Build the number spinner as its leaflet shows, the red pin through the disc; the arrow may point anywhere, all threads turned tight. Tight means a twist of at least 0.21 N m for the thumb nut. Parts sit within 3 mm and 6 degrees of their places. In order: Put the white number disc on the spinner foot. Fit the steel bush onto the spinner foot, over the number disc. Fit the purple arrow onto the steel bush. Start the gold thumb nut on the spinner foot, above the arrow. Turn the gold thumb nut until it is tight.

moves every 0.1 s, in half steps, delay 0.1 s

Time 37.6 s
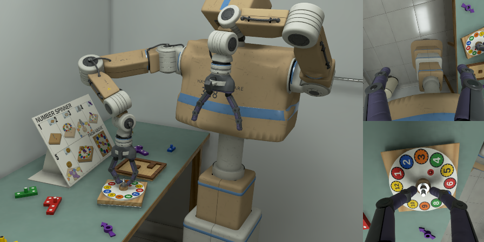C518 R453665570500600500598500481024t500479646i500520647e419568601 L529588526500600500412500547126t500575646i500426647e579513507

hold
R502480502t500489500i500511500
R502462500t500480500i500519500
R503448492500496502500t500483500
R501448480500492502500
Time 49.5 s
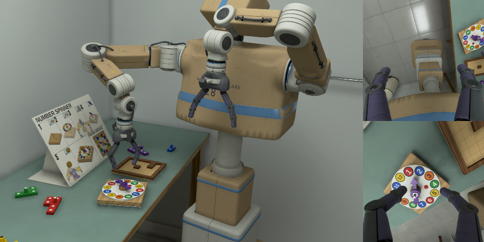C518 R451652585500600500583500555064t500460646i500540647e419558619 L525588537500600500415500552126t500575646i500426647e574513516

B459477464
R503498490 B467481471
B480488482
hold
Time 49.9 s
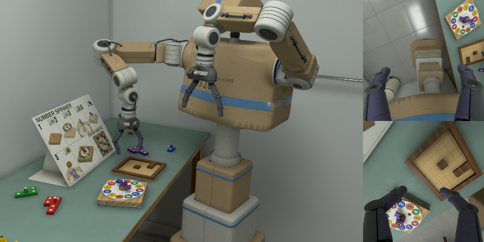C518 R451652615500600500588500547064t500460646i500540647e422558652 L520588560500600500420501560126t500575646i500426647e566513533

hold
hold
hold
hold
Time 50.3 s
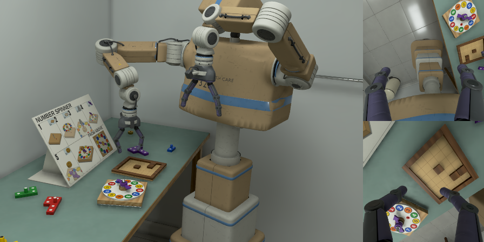C518 R451652619500600500589500545064t500460646i500540647e423558656 L519588562500600500421500561126t500575646i500426647e565514535

hold
hold
hold
hold
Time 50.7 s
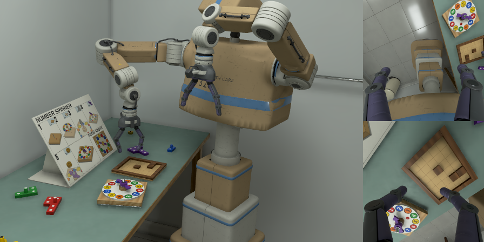C518 R451652620500600500589500545064t500460646i500540647e423558656 L519588564500600500421500562126t500575646i500426647e565513536

hold
R499498518500498500500
R493498538500496500500
R485498563500494500500
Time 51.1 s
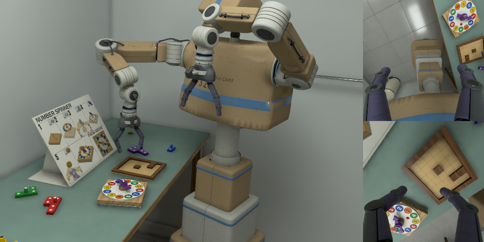C518 R451652621500600500589500546064t500460646i500540647e423558658 L519588563500600500421500561126t500575646i500426647e565513536

R480500585500492500500
R477500603500490500500
R476500613500490500500
R476502615500488502500
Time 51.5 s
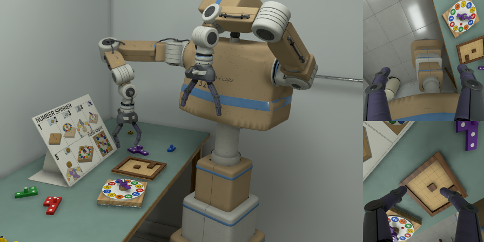C518 R446653637500600500586500550064t500460646i500540647e424559679 L519588563500600500421500561126t500575646i500426647e565513536

R476502617500488502500
R478500615502488500500
R480502615502488500500
R480502617502488500500
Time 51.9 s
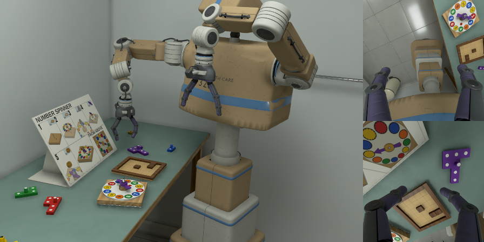C518 R441654661500600500582500557064t500460646i500540647e438560709 L519588564500600500421500562126t500575646i500426647e565513536

R481500619500488502500
R485500619500486502500
R490502618502486502500
R494502618502486500500
